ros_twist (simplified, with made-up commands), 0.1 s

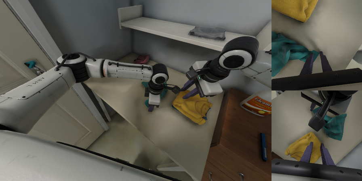R 492 -150 930, 28 8 -96, 90 31 30, 31. L 441 4 813, 4 1 -100, -99 -11 -4, 26. Base. Head 14 49. Camera 145 19 1287, 64 16 -75, 25 -97 0

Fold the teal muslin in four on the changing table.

right_twist: {linear: {x: 0.000, y: 0.000, z: 0.000}, angular: {x: 0.00, y: 0.00, z: 0.00}}
right_gripper: {position: 0.031}
left_twist: {linear: {x: -0.001, y: -0.001, z: -0.005}, angular: {x: 0.00, y: 0.00, z: 0.00}}
left_gripper: {position: 0.016}
cmd_vel: {linear: {x: 0.000, y: 0.000}, angular: {z: 0.00}}
head: {pan: 0.00, tilt: 0.00}
